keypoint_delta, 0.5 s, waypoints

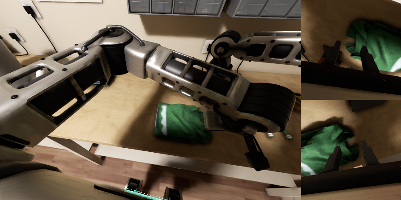R 237 324 276, 15 98 -14, 98 -17 -14, 45. L 218 322 164, 24 92 31, -97 21 13, 45. Base. Head 12 49. Camera 427, 0 76 66, 100 0 0

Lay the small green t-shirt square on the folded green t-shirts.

R461488505460493506462515505 L464488506455492505458518505 B500500500 E500500
